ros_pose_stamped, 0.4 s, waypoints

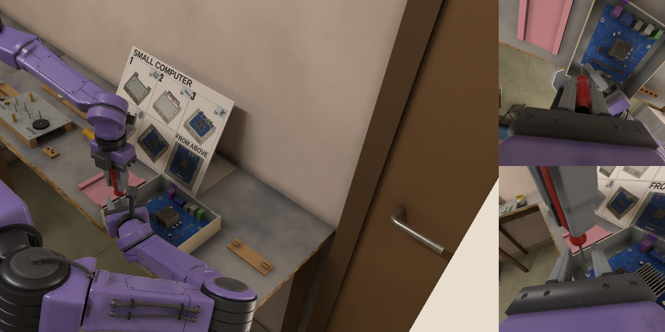R 414 45 88, 39 86 -31, 91 -42 0, 36. L 415 44 159, 0 1 -100, 23 -97 -1, 24. Base. Camera -56 -701 974, 60 45 -66, 65 -75 8
right_pose: {position: {x: 0.4143, y: 0.0452, z: 0.0884}, orientation: {x: -0.683, y: -0.437, z: -0.492, w: 0.318}}
right_gripper: {position: 0.0365}
left_pose: {position: {x: 0.4154, y: 0.0441, z: 0.1589}, orientation: {x: -0.994, y: -0.114, z: -0.001, w: 0.004}}
left_gripper: {position: 0.0237}
base: {forward: 0.0000, left: 0.0000, turn_left: 0.000}

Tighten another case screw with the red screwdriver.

right_pose: {position: {x: 0.4143, y: 0.0456, z: 0.0894}, orientation: {x: -0.683, y: -0.436, z: -0.493, w: 0.317}}
left_pose: {position: {x: 0.4120, y: 0.0442, z: 0.1577}, orientation: {x: -0.908, y: 0.420, z: 0.004, w: -0.002}}
left_gripper: {position: 0.0117}
base: {forward: 0.0002, left: 0.0000, turn_left: 0.000}
